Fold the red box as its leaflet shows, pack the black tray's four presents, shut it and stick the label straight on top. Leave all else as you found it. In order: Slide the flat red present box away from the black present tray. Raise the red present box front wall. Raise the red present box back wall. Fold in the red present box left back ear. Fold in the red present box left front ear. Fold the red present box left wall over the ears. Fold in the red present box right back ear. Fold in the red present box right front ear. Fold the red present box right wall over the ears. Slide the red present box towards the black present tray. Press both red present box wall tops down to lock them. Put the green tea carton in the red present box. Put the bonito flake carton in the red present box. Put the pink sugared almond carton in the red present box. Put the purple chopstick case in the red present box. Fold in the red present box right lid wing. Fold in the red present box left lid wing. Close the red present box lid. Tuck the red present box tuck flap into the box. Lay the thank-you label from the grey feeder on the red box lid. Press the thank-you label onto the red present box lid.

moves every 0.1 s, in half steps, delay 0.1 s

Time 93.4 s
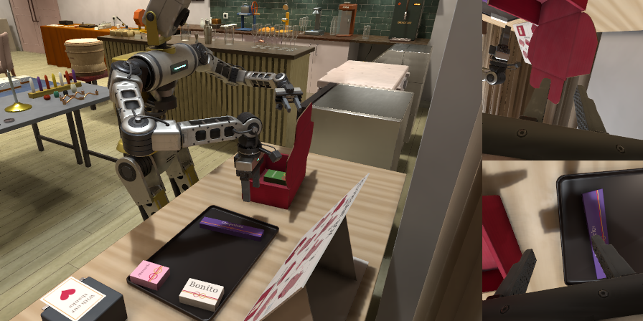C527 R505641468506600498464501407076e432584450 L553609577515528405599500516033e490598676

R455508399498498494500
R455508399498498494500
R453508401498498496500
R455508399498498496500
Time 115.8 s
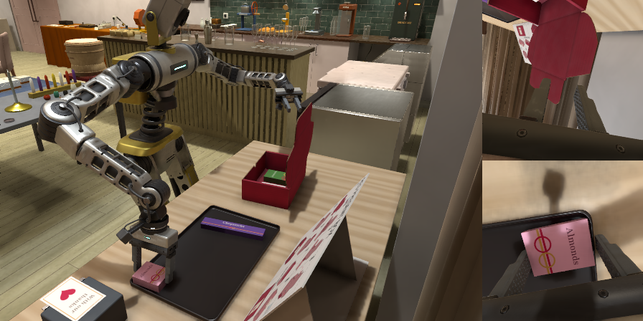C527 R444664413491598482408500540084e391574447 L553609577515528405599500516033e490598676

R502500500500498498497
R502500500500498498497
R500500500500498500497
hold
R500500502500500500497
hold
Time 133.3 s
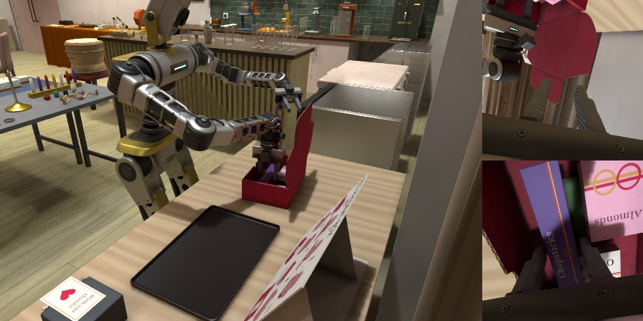C527 R525660530499600500592501462047e469597486 L553609577515528405599500516033e490598676

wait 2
R500468500
R500436498
R498412494502500498500
R494406484504500498491
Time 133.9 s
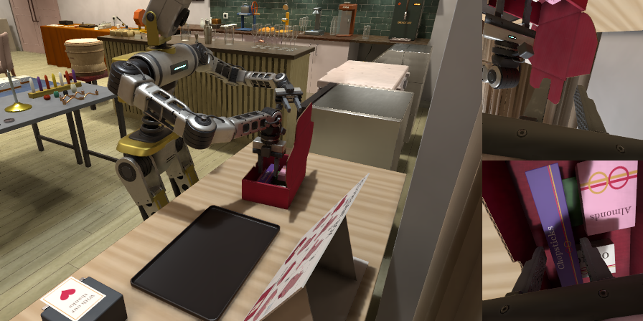C527 R525651530500600500592500462047e470592483 L553609577515528405599500516033e490598676

R483418458510500496500
R474440433516500494497
R468454415518500494500e432482414
R468460411518500494500
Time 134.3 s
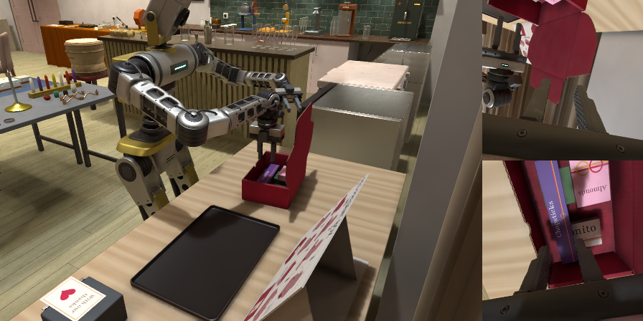C527 R521635520504600508592500462035e461587468 L553609577515528405599500516033e490599676

R468460411520500491500
R468462411520500491500 L502500498498502500500
R476462409520500491500 L508494484494510500500
R488464408520498493500 L513488468490518502500
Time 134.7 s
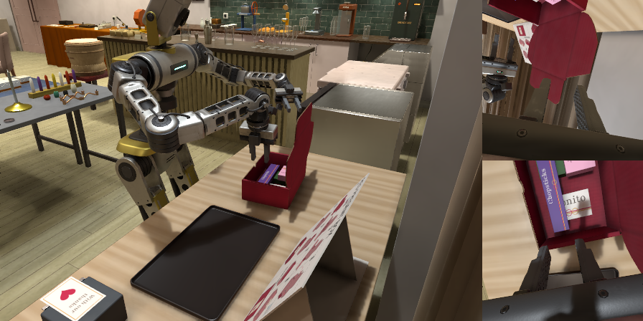C527 R514626500510597522592499462035e444585455 L553609576514527405599501515033e491600674

R506468406520500493500 L519484452486526502500
R522470405518500494500 L521482443482532502500
R544476415514500494500 L523478441480534503500
R562482426510500494500 L523478443482534504500
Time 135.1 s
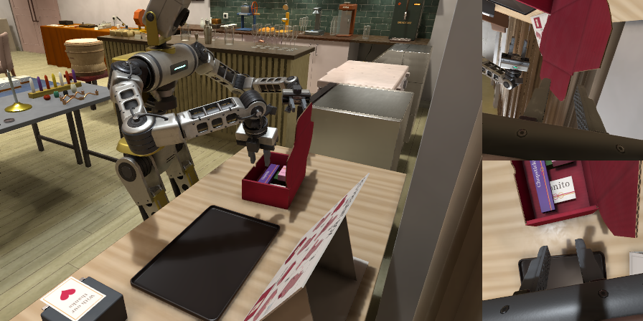C527 R516619480515592536592500462035e439583452 L557605566494516402600503494033e502607656

R571492448 L523478445482532504500
R567496468 L523480445482532502500
R544500487500500500500 L519482452484528502500
L515486462486524502500
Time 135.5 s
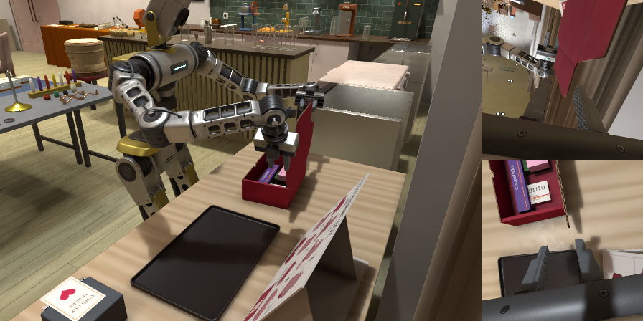C527 R531617470516590539593500462035e451580458 L563600553467501406594502467033e514604634

L507492480492514502500
R500500500 L504498492
hold
hold
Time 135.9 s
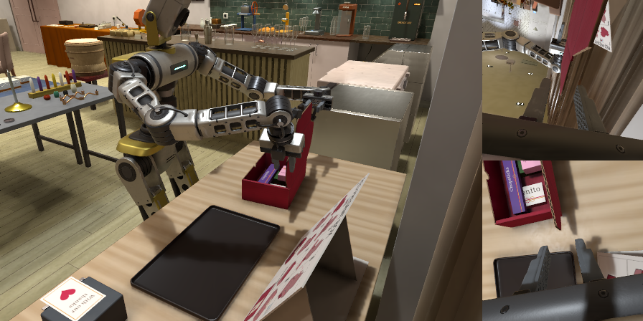C527 R531618470517590539592500462035e452580458 L564599550461497408592502461033e517601626

hold
hold
R511504530500502500496 L489500474500500498497
R521508553500504502491 L481500448500500498493
R523510551 L481500448
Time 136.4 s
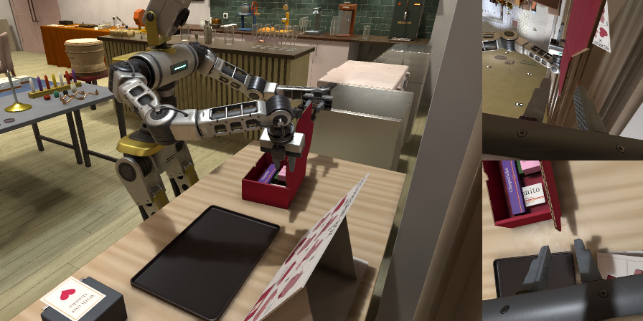C527 R533618476517591539592500461026e453581459 L562599545461498408592501461026e517602625

R517508534e512498510 L487500468
R508504518 L492500486
R502500506500500498475 L498500496500500500474
hold
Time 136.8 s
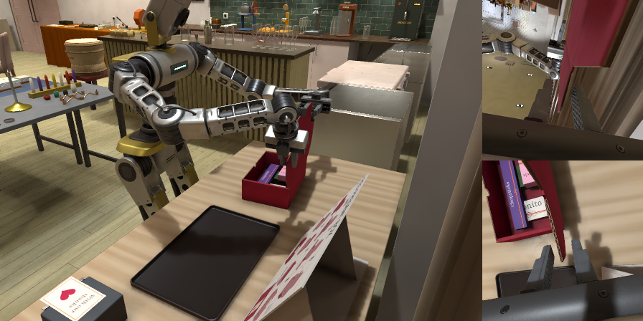C527 R535619481517591539592500460012e455581461 L560599541461498408592501461012e516603623

R500500498 L500500500
hold
L498500500498500498500
L496500502494500486500
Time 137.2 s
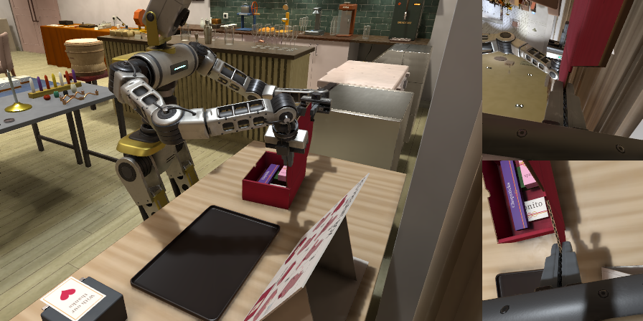C527 R535619481517591539592500461002e455581461 L560599541462498408592499462002e516603623

L490502504487500470500
L482504508477502445500
L476508511466502423500
L474516513460502407500e482524514
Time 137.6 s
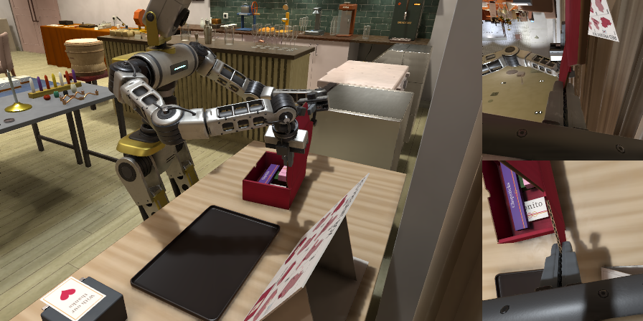C527 R535619481517591539592499461002e455581461 L557600542461498408585461465002e514607625

L474524513455502397500e482524512
L478530511453502393500
L484534508455502393500
L490538506455502395500
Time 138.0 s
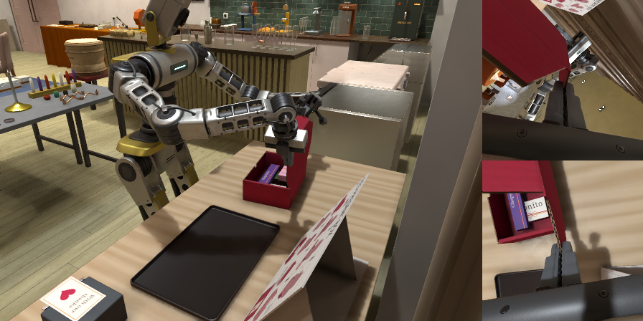C527 R535619481517591539592499461002e455581461 L552605544461499408531406487002e510612627

L496540504455504395500
L502538500459502401500
L506534500466502417518
L504520502485502460500
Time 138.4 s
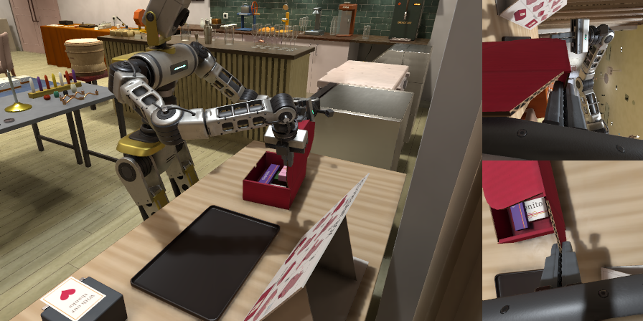C527 R535619481517591539592499460002e455581461 L552612544460500408459410518021e508614623

L502504508504502506511
L509496528513502522500
L519496550510502518506
L526500569514508504500
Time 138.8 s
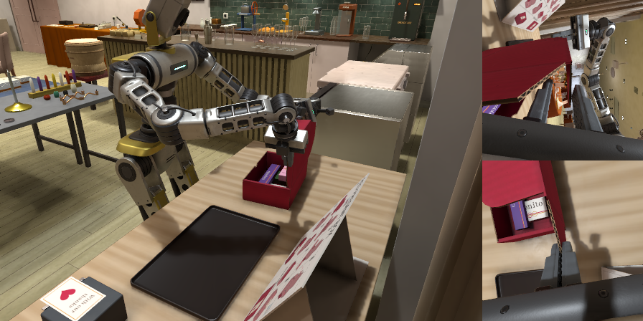C527 R535619481517591539592500460002e455581461 L554611549459501409469406513034e509613625

L522502575518516486500
L514504562519522464500
L505510544519528450500
L503512534519530444500e528450509
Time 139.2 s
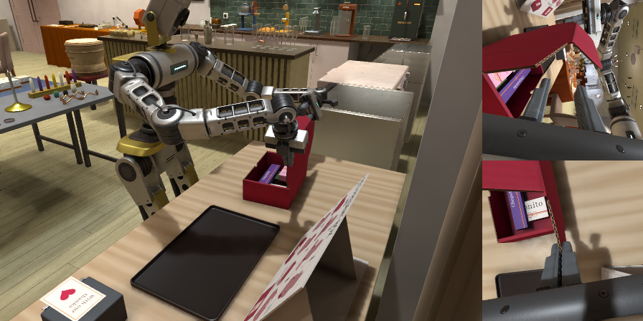C527 R535619481517591539592500460002e455581461 L557613563448527419446416507034e516603628

L503512532519530442500
L507512532516530440500
L511512528517530442500
L520512515517530442500
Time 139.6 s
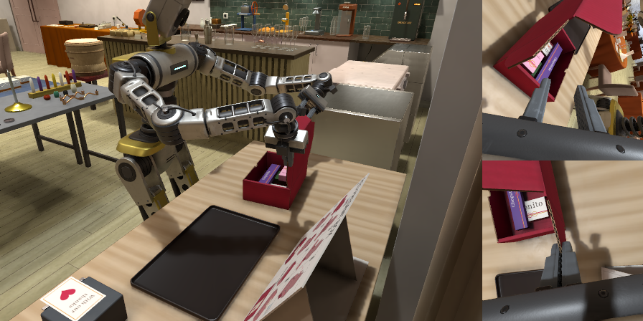C527 R535619481517591539592500460002e455581461 L558615569450556434420442512034e519596631

L530514503519530442500
L536514495519530442500
L538512491517530442500
L536512481517530442500
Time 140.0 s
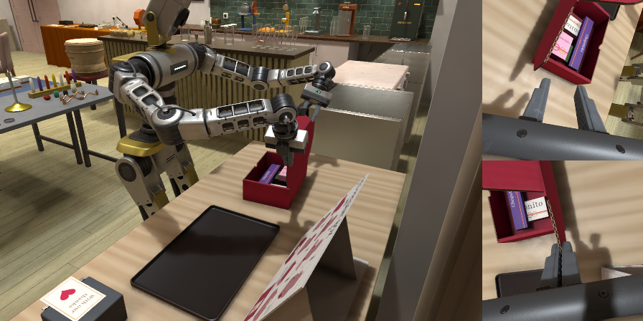C527 R535619481517591539592500460002e455581461 L566618568470584455406482528034e522590629

L529510467515526448494
L507508450509518466500
L489506442504508484500
L485504460
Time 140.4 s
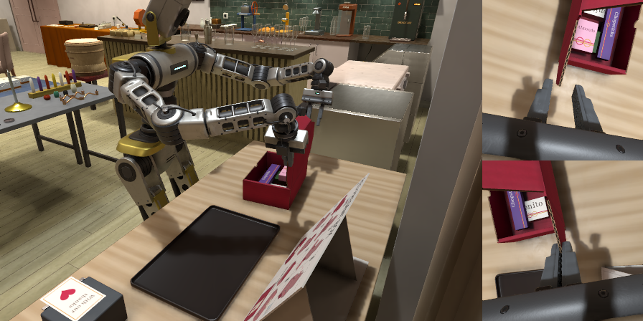C527 R535619481517591539592500460002e455581461 L568620559485592463408500538028e523589624

L494502486500498500472
hold
hold
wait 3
R494500502500514502500 L492500502500486500500
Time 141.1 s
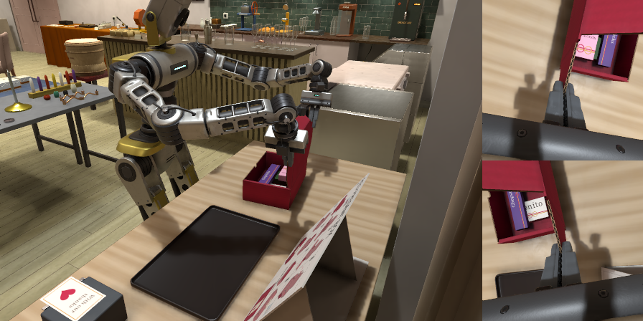C527 R535619481517591539592500460002e455581461 L567620558485592463407500537002e523589623

R488500506500532500500 L484500504500468500500
R476502517498556498500 L470502505498442498500
R471502525498578498500 L460502505498422498500e474540565
R469504533500588496500 L454504499496412496500
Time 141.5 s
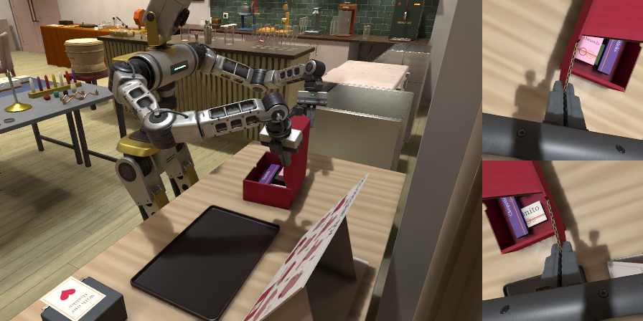C527 R531619483532590529570498429002e444584455 L562620559502591459400502499002e519596634

R471506539500590494500e462534493 L452504493494410496500
R473508545502590490500e482570518 L450508487490408494500
R477510549502592486500e503578534 L450510483488408490500
R481514548503590480500 L451514479482412486500
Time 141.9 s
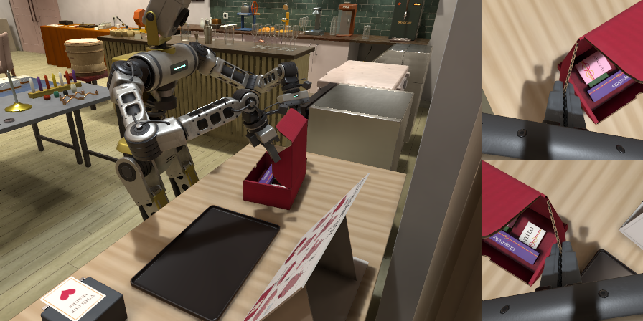C527 R526620491549587505519495402002e439595456 L553621557530588464418505443002e513604638

R485518546503584474500 L453518477478418485500
R483524542503570466500 L456524481473432479500
R479530537501554460500 L458530487471446473500
R475536529495534456500 L462538497471468467500
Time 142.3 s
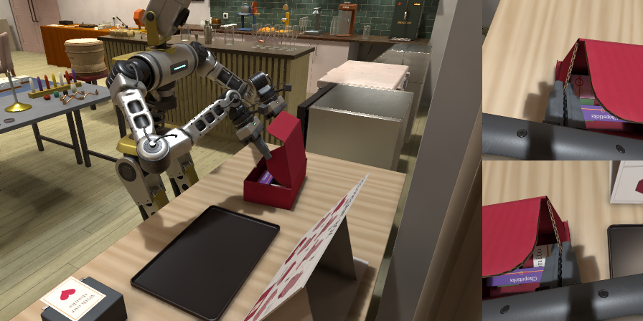C527 R521625501564572472458502409002e440607465 L542625553564573476466499406002e506616632

R473542521487514454500 L466544507475488461500
R472546513481502456500 L470548511479498457500
R476546509481500458500e446528505 L474548511481500458500
R482540506483500464500 L480542507485502464500
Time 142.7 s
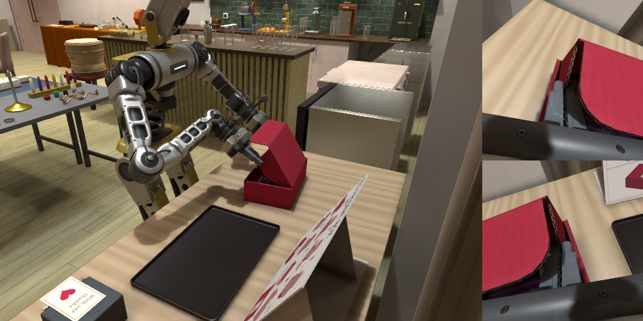C527 R516633504580547462454507411002e428616467 L536633555583548471470494405002e493623642

R490530504487500474500 L486534504487502474500
R496516502492500486500 L492522502494502486500
R500506502
R502500500
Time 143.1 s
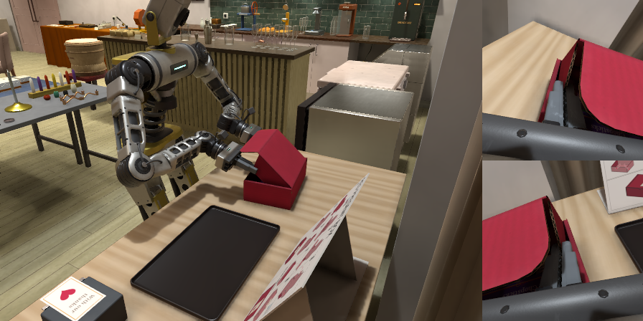C527 R513639505587529460456508411002e424619468 L534639556590531468469492405002e489625645

hold
L498504498500502502520
hold
hold
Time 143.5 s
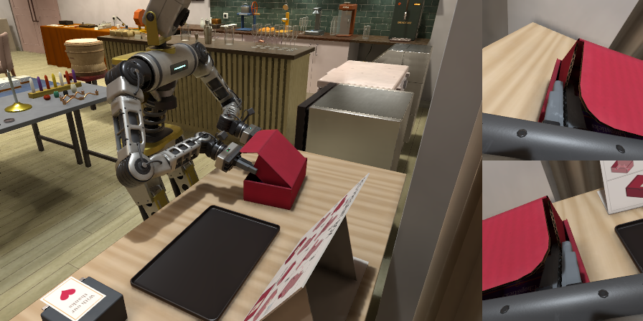C527 R514639505587530460456508411002e424619468 L534639556589531468468492405022e489625645

hold
hold
L490502504
L474506511e492502508
L456508517e484504512
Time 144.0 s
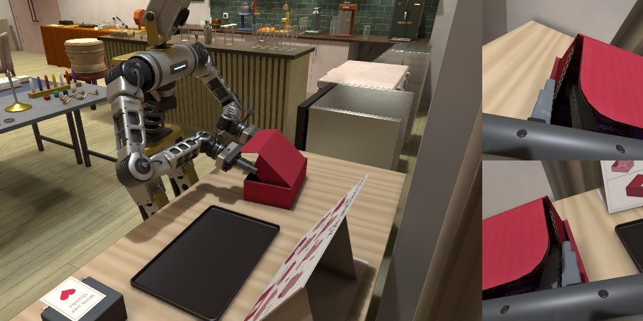C527 R514638505587530460456508411002e425619468 L532639556589532467468492406022e488625646

L451506521e478504517
L469502531504512506500e497480546
L499498542510528516504e526438583
L521492551519542526500e547392607
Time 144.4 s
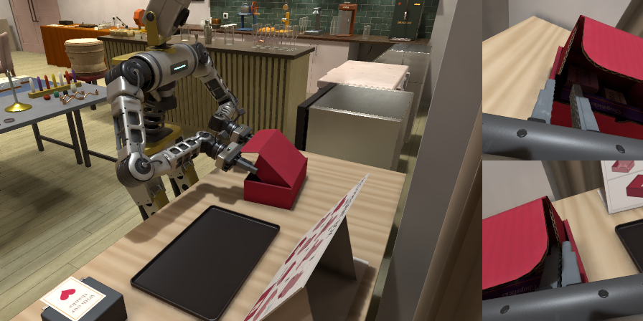C527 R514638505587530460456507410002e425619468 L524640562586535463463493408022e488620656

L525486551525552529504e549360611
L519476538531554525500e546362579
L515466520535550521500e541388541
L510462508536546517505
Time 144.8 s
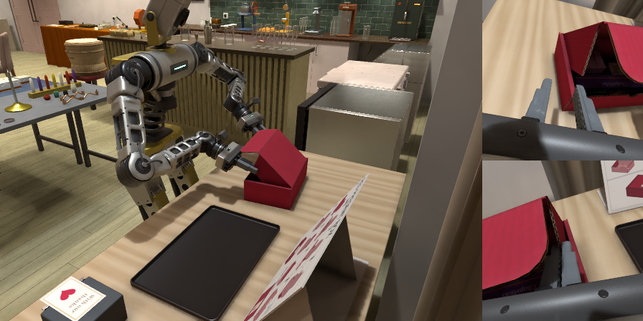C527 R514638505587530460456507411002e425619468 L529635571557561445429501429030e497593673

L508462504538546517500
L506462504540548517507
L506460500542550517500
L504462492542552517515
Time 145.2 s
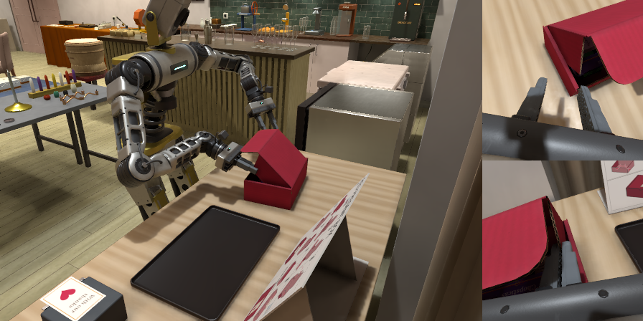C527 R514638505587530460456507411002e425619468 L531627572530582451409508459042e505582670

L499468476544554519500
L495474460544556519517
L495478450544556517500
L495480446544554517517
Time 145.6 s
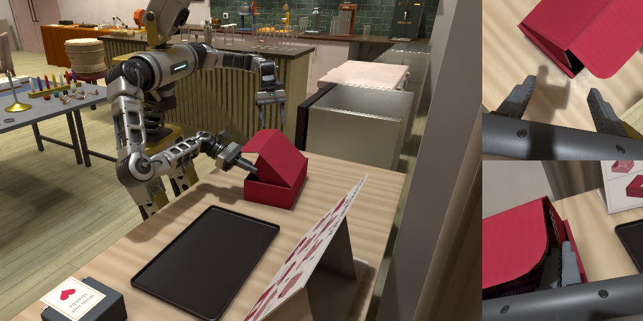C527 R514638505586530460456507411002e425619468 L531621566505595470400503495074e519579650

L495480444544554517500
L492480438542550515504
L482490424530536509500
L470506411518520506493
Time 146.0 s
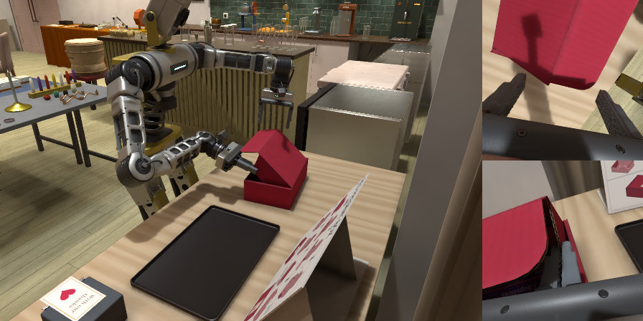C527 R514638505586530460456507411002e425619468 L529617551487599504406486532095e526574619

L464536415508508502500
R500500500500500498520 L466552431502502500491e484520434
L481538462e491512466
R496500502 L496512488500498502500
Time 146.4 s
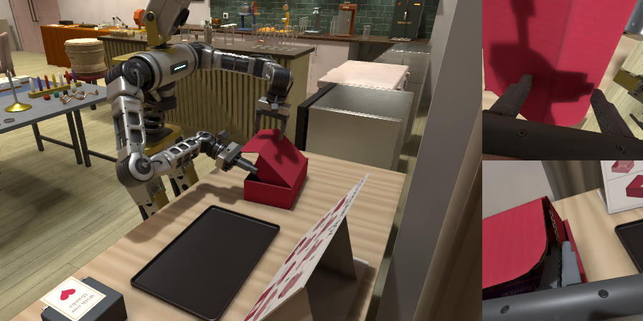C527 R514638505587530460456507410019e425618468 L523624537486599509408483535080e524576603

R482504508
R466506515 L500500500
R455508521
R452504515500496502500e476498493 L500500500
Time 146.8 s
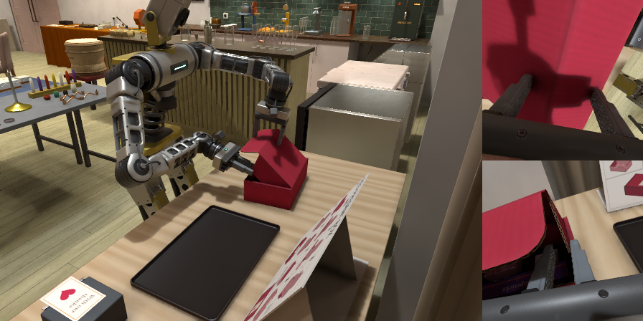C527 R507640508587529460456508410022e421620469 L523624536485598509408483535080e524576603

R462500485502480514500e463454447
R475498455505462526504e446402409
R484498440501450536500
R494498440497446540505
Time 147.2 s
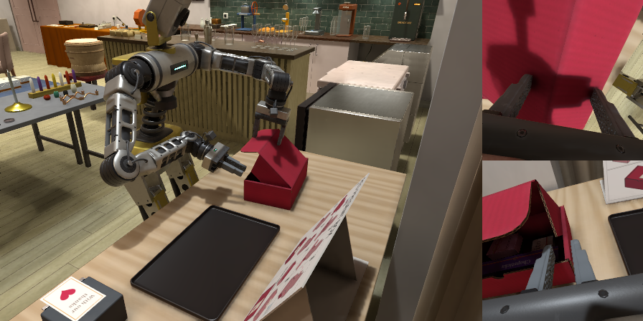C527 R501640501587545481478503403026e411603454 L523624536485598509408483535080e524576603

R509498450489446540500
R523500459483448538505
R529502467481450534500
R527502467481452534505
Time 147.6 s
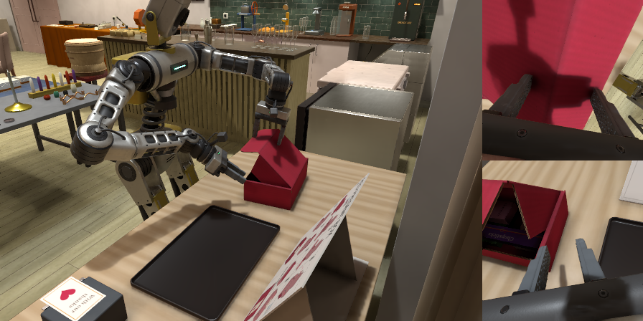C527 R505640491574567506516490402036e409584446 L523624536485598508408483535080e524576603

R527504469479450535500
R531504475477448537505
R540506489477448539500
R546508505477446539505
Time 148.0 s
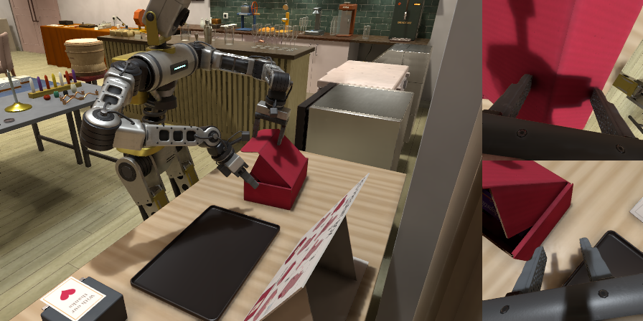C527 R512640486550585516553484417046e423576445 L523624536485598509408483535080e524576603

R550512517477444539500
R550510519477444539505e629486547
R552510519475446539500e632484563
R554508515475446539500
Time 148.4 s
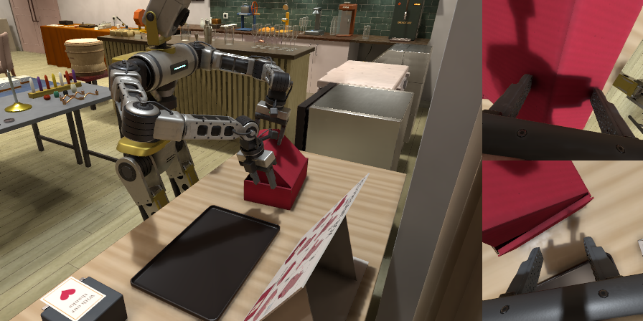C527 R522642489521596515582491443056e449573455 L523624536485598509408483535080e524576603

R540506511483460528500
R518502506492480512500
hold
hold
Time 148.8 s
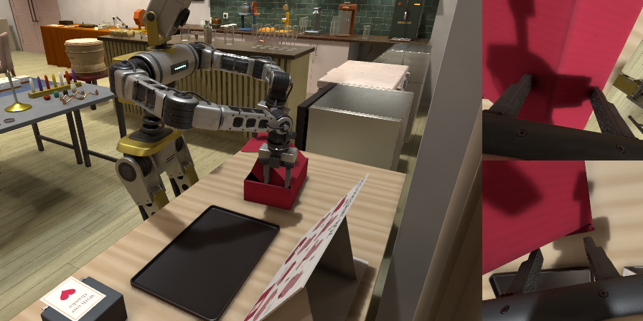C527 R529643491502600508594501465056e461573464 L523624536485598509408483535080e524576603

R500502500
R502514506500502500500
R502528512500504500500 L500502500498502498496
R502532510 L504512502491502480500
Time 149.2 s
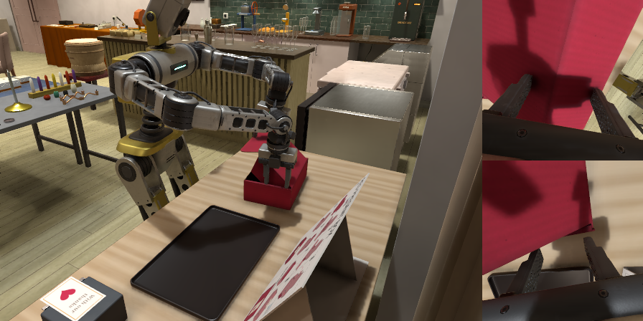C527 R529646492502600508593501464056e461574465 L523624536486599508408484535076e524576603

R500526504 L506520504485502460491
R500516500 L508526502479502447500
L510528500477502443491
R498516500 L510528498477500443500
